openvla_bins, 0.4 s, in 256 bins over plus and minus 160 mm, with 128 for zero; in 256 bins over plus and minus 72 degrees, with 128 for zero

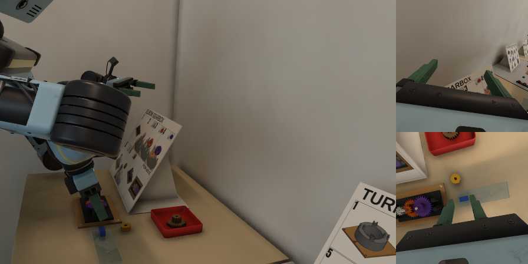R -243 197 806, 28 90 33, 42 20 -89, 38. L -189 -150 1144, 95 18 -25, -29 33 -90, 110. Base. Camera 428, 7 -98 -19

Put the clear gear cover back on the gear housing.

128 143 129 128 129 128 87 128 128 128 128 128 128 255 128 128 128
